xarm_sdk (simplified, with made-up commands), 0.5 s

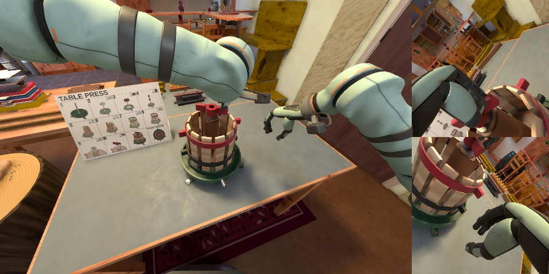R 500 -219 221, 0 0 -100, 86 50 0, 23, tips 12 21 104, 20 57 105, 6 57 105. L 551 -61 282, 21 -1 -98, -98 6 -21, 0, tips 18 -37 68, 14 -43 105, 5 -37 63. Base. Head 0 32. Camera 198 -13 515, 70 1 -71, 0 -100 -1
right.set_servo_cartesian([500.4, -219.3, 221.2, 179.8, 0.1, 120.3])
right.set_gripper_position(245)
right.move_thumb(12.4, 21.4, 104.2)
right.move_index(20.0, 57.3, 105.0)
right.move_middle(5.8, 57.1, 105.2)
left.set_servo_cartesian([550.8, -61.3, 281.9, -167.8, 0.1, -93.3])
left.set_gripper_position(0)
left.move_thumb(17.9, -37.3, 67.7)
left.move_index(14.0, -42.9, 105.4)
left.move_middle(4.9, -36.8, 62.6)
base.move(0.0, 0.0, 0.0)
head.move(-0.1, 32.1)

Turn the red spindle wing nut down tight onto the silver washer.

right.set_servo_cartesian([499.6, -218.9, 221.5, 179.8, 0.1, 120.3])
right.set_gripper_position(242)
right.move_thumb(12.4, 21.7, 104.2)
right.move_index(19.9, 58.0, 105.6)
right.move_middle(5.8, 57.1, 105.1)
left.set_servo_cartesian([520.9, -6.9, 281.0, -168.0, 0.0, -93.4])
left.move_thumb(17.8, -37.3, 67.6)
left.move_index(15.1, -37.3, 103.2)
left.move_middle(4.9, -36.8, 62.5)
base.move(-0.1, 0.2, 0.0)
head.move(-0.3, 32.1)
